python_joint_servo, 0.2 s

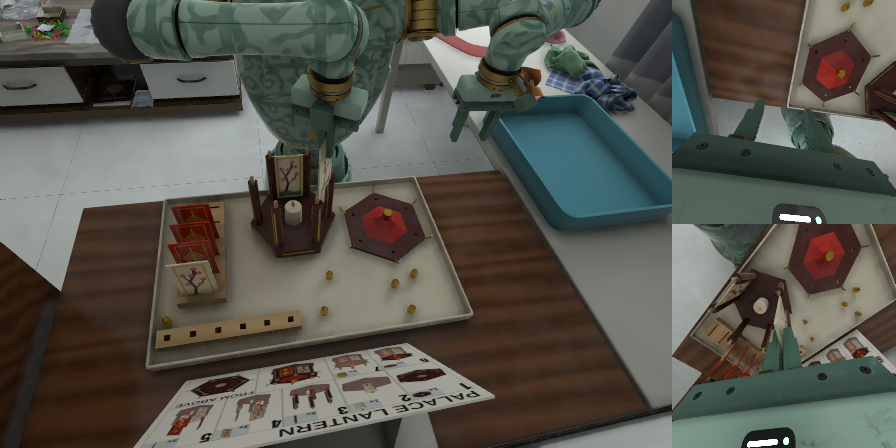R joints 127 21 -91 97 -106 115 -111, 475 -50 275, 0 1 -100, 51 86 0, 2. L joints 139 57 -108 119 149 -113 92, 438 255 249, 0 1 -100, -9 -100 -1, 52. Torso joints 215. Base. Camera 954 -164 721, -57 17 -80, 20 98 7
right.servo_j([2.217, 0.362, -1.591, 1.694, -1.842, 2.009, -1.933])
right.gripper.move(0.002)
left.servo_j([2.429, 0.993, -1.880, 2.081, 2.597, -1.964, 1.597])
left.gripper.move(0.052)
torso.move(0.215)
base.move(0.000, 0.000, 0.000)

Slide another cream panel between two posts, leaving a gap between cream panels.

right.servo_j([2.207, 0.366, -1.592, 1.705, -1.847, 1.999, -1.922])
right.gripper.move(0.000)
